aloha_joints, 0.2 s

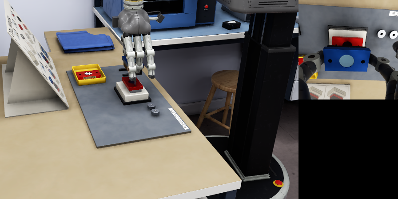R joints -25 42 7 101 -18 44 -73, 542 283 970, 0 1 -100, -12 99 1, 78, tips 0 -55 176, 30 95 176, 0 46 178, -30 95 176. Torso joints 883. Camera 765 1437 1458, -21 -86 -47, -97 22 3
[-0.432, 0.728, 0.122, 1.757, -0.321, 0.770, -1.272, 0.51, 0.000, -0.055, 0.176, 0.030, 0.095, 0.176, 0.000, 0.046, 0.178, -0.030, 0.095, 0.176, 0.883]

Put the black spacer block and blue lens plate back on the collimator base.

[-0.434, 0.735, 0.121, 1.758, -0.320, 0.760, -1.267, 0.41, 0.000, -0.038, 0.174, 0.030, 0.094, 0.176, 0.000, 0.020, 0.173, -0.030, 0.095, 0.177, 0.883]
